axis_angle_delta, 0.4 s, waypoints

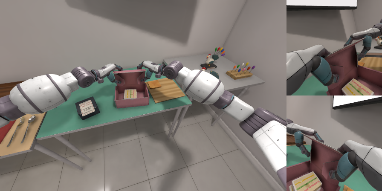R 829 -79 186, 27 49 -83, 80 36 48, 36, tips 21 27 153, 30 83 154, 6 84 154. L 827 61 183, 26 -50 -82, -79 38 -48, 38, tips 21 -30 152, 29 -88 154, 6 -88 154. Base. Head -8 46. Camera 200 -11 635, 69 -10 -72, -14 -99 0

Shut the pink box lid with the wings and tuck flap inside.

right position: -0.8 0.9 -0.5; rotation: -0.02 -1.00 -0.01 7.1; gripper: 2.6; thumb: 0.0 0.6 0.0; index: 0.0 -0.5 0.0; middle: 0.0 -0.3 0.0
left position: -0.9 -0.9 -0.4; rotation: 0.00 -1.00 -0.01 6.8; gripper: 3.0; thumb: 0.1 -0.5 0.0; index: 0.0 0.4 0.0; middle: 0.0 0.3 0.0
base: 0.0 0.0 0.0
head: 0.1 0.0
